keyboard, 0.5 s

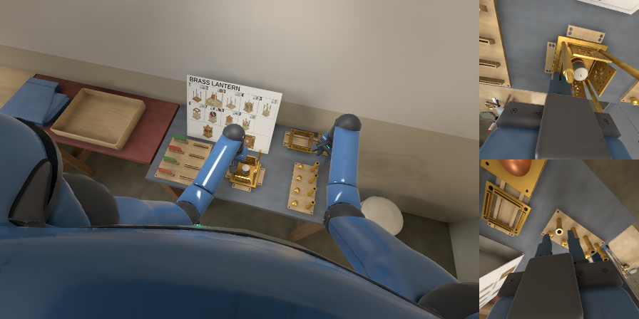R 347 797 409, 0 100 0, 50 0 -86, 34. L -19 839 402, 0 100 0, 97 0 -26, 3. Base. Camera 940, 0 89 45, 100 0 0

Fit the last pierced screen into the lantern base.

L> f6 z10
